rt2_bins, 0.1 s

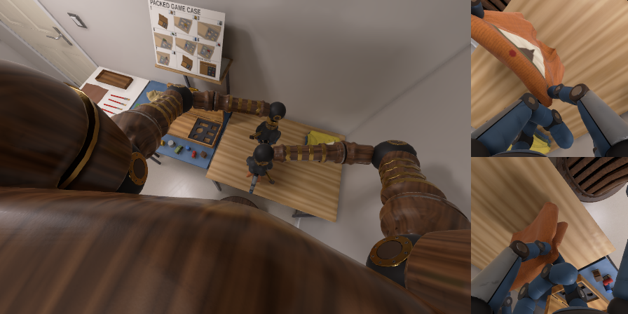R 384 -17 262, 10 -1 -99, -2 100 -1, 5, tips 0 -10 179, 140 0 161, 0 14 180, 26 0 113. L 547 -14 263, -9 1 -100, -2 100 1, 2, tips 0 9 178, -26 0 114, 1 -13 179, -140 0 160. Base. Head 18 69. Camera 91 17 1127, 34 11 -93, 31 -95 0

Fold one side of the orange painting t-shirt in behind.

0 128 128 128 128 128 128 255 128 128 128 128 128 128 128 128 128 128 128 128 128 128 129 128 128 128 255 128 128 128 128 128 128 128 128 128 128 128 128 128 128 128 128 128
